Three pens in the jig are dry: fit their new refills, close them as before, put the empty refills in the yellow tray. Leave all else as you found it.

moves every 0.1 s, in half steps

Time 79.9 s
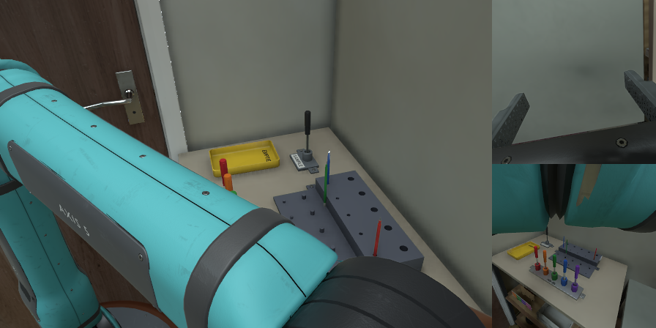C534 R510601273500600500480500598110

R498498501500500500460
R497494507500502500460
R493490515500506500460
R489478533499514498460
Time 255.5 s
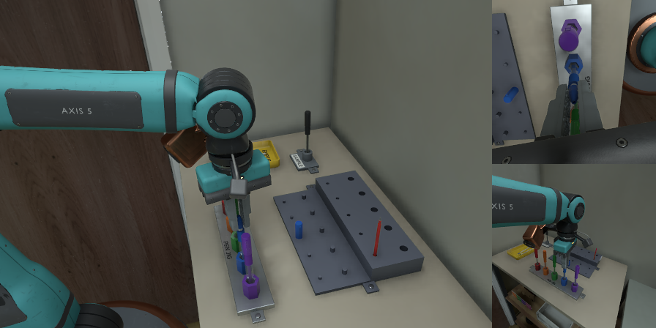C534 R488616378500600500407500463011

R499502498500526500500
R499502498500558500500
R499502498500596500500
R497502500500622500500
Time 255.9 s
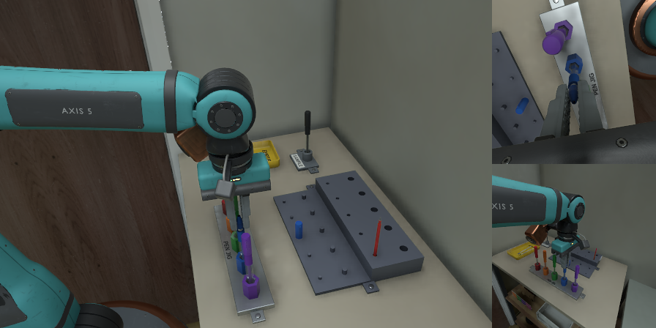C534 R488616378500600500401500485011

R498502501500640500500
R498502501500648500500
R500502500500650500500
R499502498500650500500
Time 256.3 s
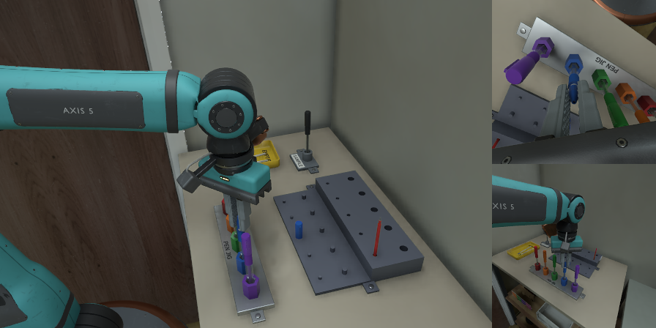C534 R488616378500600500424500565011

R499502498500650500500
R497502500499650498500
R497502500499650498500
R497502500499650498500
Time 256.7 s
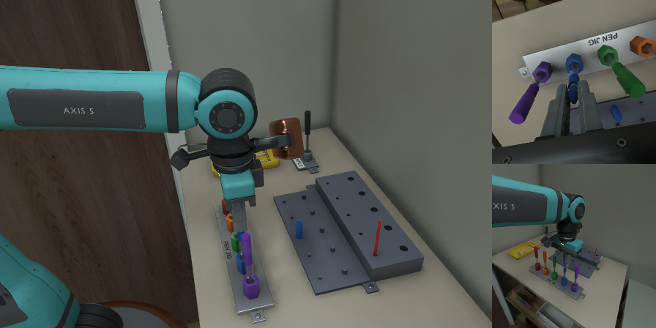C534 R488616378500600500493500600011

R497502500499650498500
R499502498500650500500
R499502498500652500500
R499502498500652500500
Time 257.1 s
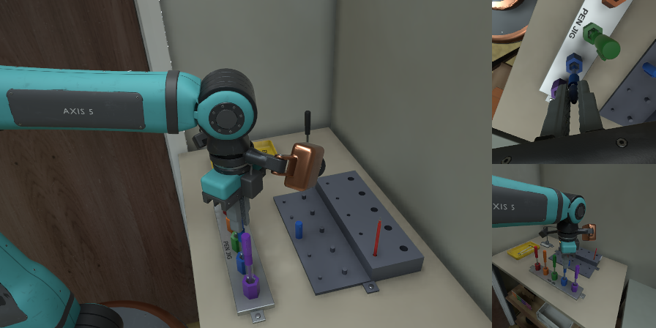C534 R488616378500600500567500574011

R498502501500652500500
R498502501498650501500
R498502501498650501500
R497502500498650501500
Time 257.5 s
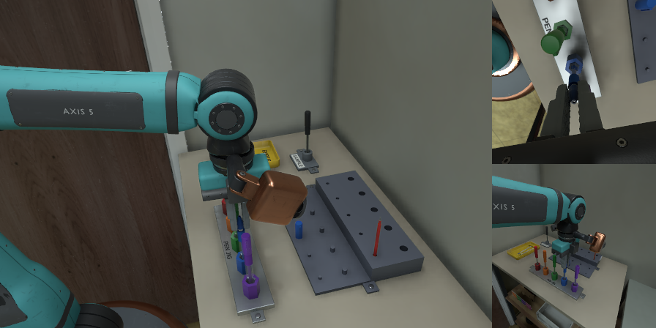C534 R488616378500600501599500514011

R499502498498650501500
R499502498500650500500
R500502500500650500500
R500502500500646500500
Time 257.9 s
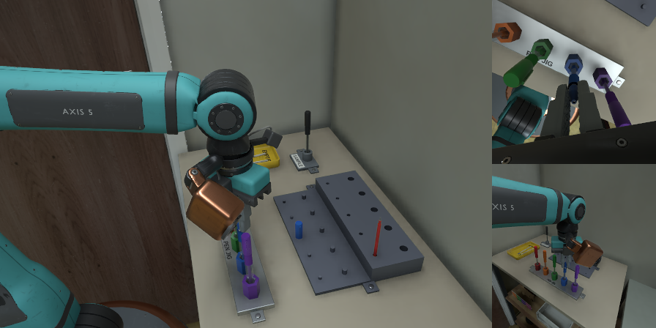C534 R488617378500600501579500438011

R498502501498626501500
R498502501498598501508
R498502501500560500500
hold
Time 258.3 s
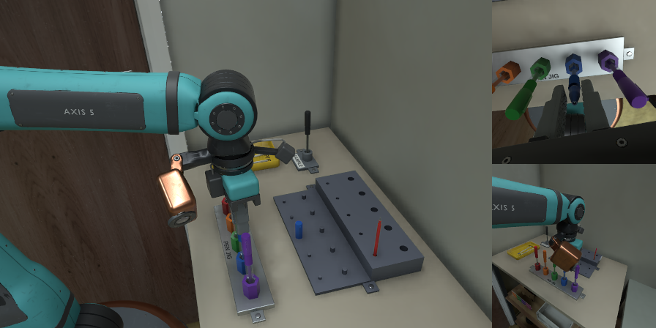C534 R489617378500600500529500404019

hold
R499498498500504500500
hold
hold
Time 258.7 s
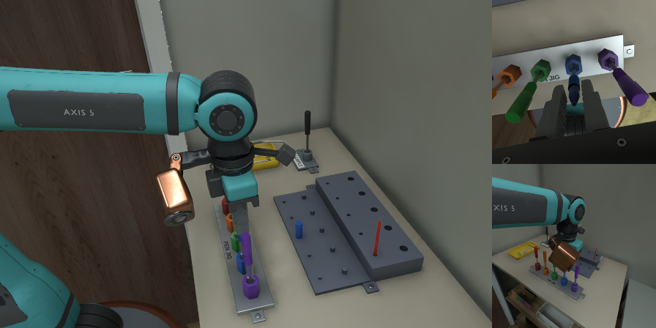C534 R489617378500600500526500403019

R497496500
hold
hold
R497498500
R497498500500494500500
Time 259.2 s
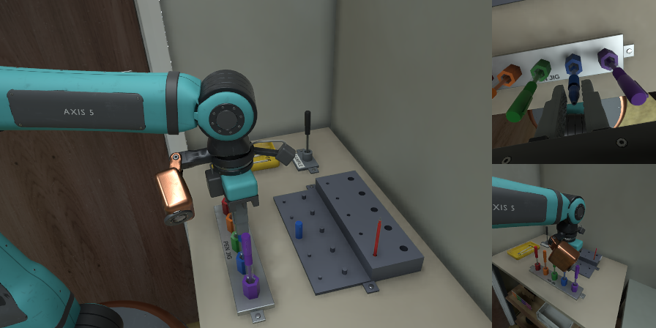C534 R489617378500600500526500403019

R497498500500472500500
R497498500500440500500
R497498500500402500500
R499498498500374500500
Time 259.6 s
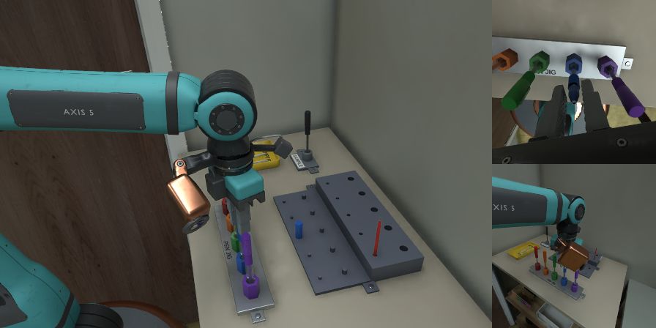C534 R488617378500600500556500417019

R500498500500356500500
R500498500500350500500
R498498501500346500500
R497498500500346500500
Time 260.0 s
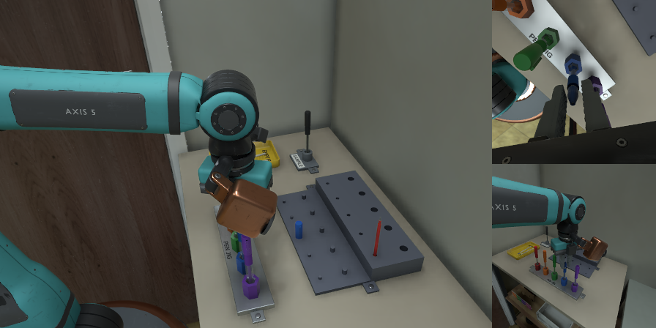C534 R489617378499600500598501482019

R497498500502344499500
R497498500502346499500
R497498500502346499500
R497496500502346499500
